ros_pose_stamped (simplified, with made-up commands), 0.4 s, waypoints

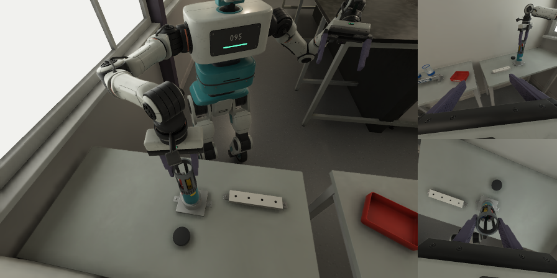R 556 -312 1006, -1 0 -100, -25 -97 0, 59. L 353 331 1113, 70 -57 -42, -62 -78 2, 128. Base. Camera 842 -303 1487, -61 15 -78, 29 96 -4
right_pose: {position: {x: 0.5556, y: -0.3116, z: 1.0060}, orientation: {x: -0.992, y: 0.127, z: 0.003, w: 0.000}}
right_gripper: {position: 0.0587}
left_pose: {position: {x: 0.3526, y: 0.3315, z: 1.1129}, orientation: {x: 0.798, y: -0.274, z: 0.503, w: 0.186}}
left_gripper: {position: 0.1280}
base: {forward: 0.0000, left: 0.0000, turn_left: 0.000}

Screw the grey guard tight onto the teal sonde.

right_pose: {position: {x: 0.5552, y: -0.3126, z: 1.0060}, orientation: {x: -0.918, y: 0.397, z: 0.002, w: 0.001}}
right_gripper: {position: 0.0492}
left_pose: {position: {x: 0.3524, y: 0.3314, z: 1.1129}, orientation: {x: 0.798, y: -0.274, z: 0.503, w: 0.186}}
